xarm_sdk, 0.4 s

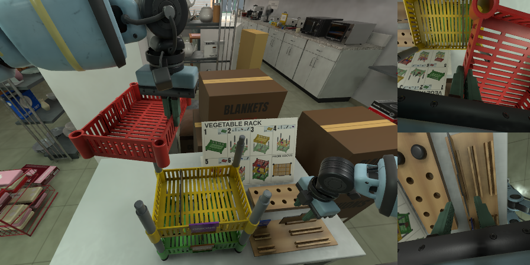R 355 -393 104, 0 0 -100, -100 2 0, 38. L 472 9 436, 0 0 -100, 27 96 0, 4. Base. Head -7 40. Camera 157 -11 658, 76 -10 -64, -13 -99 0
right.set_servo_cartesian([355.1, -393.5, 103.8, -179.8, -0.2, -91.1])
right.set_gripper_position(292)
left.set_servo_cartesian([472.3, 9.3, 435.8, -179.9, -0.3, 164.5])
left.set_gripper_position(29)
base.move(0.0, 0.0, 0.0)
head.move(-7.3, 39.9)

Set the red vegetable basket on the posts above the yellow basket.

right.set_servo_cartesian([354.4, -393.5, 102.8, -179.9, -0.2, -91.1])
left.set_servo_cartesian([476.0, -35.2, 434.8, -180.7, -0.1, 189.9])
left.set_gripper_position(0)
